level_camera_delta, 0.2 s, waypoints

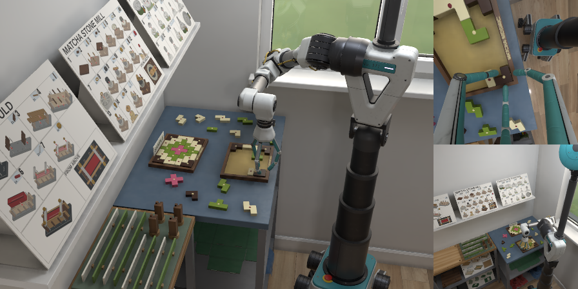R 181 1272 1759, 1 100 0, 54 0 -84, 40, tips 0 -26 199, 23 13 200, -23 13 200. Base. Camera 2198, 0 55 83, 100 0 0

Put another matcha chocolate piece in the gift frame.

R511500552500506500501t500500500i500500500m500500500 B500500500
